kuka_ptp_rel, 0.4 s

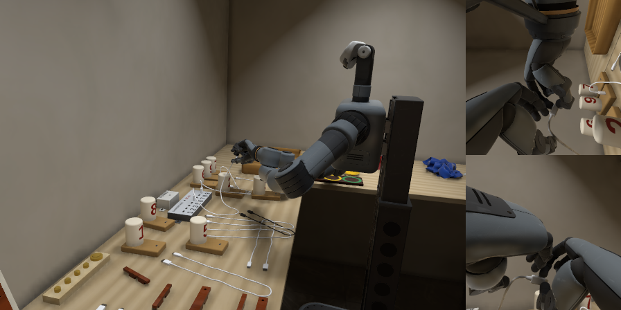R joints 7 23 -49 110 -69 -52 118, 545 -3 184, 81 37 -45, 58 -41 70, 0, tips 15 33 108, 25 54 109, 6 45 63, -14 43 57. L joints 31 63 -63 124 -48 -34 60, 539 39 201, 89 -6 -46, -21 83 -52, 36, tips 17 -22 123, 26 -73 125, 6 -75 125, -13 -40 67. Torso joints 695. Base. Camera 49 1438 607, 32 -91 -26, -94 -34 3

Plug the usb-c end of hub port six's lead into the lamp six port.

L: PTP_REL {A1 -5.63, A2 -0.79, A3 7.27, A4 -1.35, A5 0.32, A6 7.07, A7 12.87}
L: GRIP(34.3)
L: SET_index({index_x 0.4, index_y 1.0, index_z -0.4})
